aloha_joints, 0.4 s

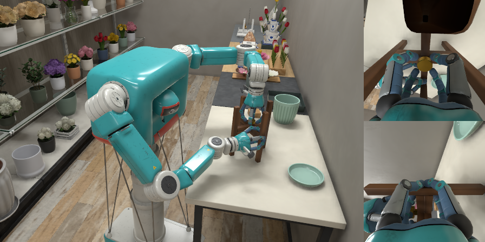R joints 41 12 -64 94 -39 -32 -58, 485 130 123, 71 70 -1, -50 50 -71, 25, tips 0 -7 121, 7 0 123, 0 31 122, -31 0 122. L joints 77 56 -65 112 -89 93 165, 422 195 162, 0 0 -100, -5 100 0, 37, tips 0 25 123, 25 0 123, 0 -25 123, -25 0 123. Torso joints 411. Base. Camera 602 -942 763, -36 80 -48, 91 41 1
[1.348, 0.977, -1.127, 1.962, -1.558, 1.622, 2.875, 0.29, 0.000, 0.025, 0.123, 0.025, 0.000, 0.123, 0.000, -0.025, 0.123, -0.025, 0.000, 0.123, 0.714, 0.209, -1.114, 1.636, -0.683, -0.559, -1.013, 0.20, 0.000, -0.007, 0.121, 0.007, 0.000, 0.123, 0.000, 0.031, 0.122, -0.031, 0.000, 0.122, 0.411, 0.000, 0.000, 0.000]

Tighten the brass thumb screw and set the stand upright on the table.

[1.346, 0.975, -1.127, 1.957, -1.559, 1.623, 2.713, 0.21, 0.000, 0.019, 0.123, 0.020, 0.000, 0.123, 0.000, -0.021, 0.123, -0.021, 0.000, 0.123, 0.713, 0.208, -1.113, 1.638, -0.681, -0.560, -1.011, 0.08, 0.003, 0.012, 0.108, -0.024, 0.007, 0.097, 0.007, -0.009, 0.097, 0.003, 0.011, 0.103, 0.411, 0.000, 0.000, 0.000]
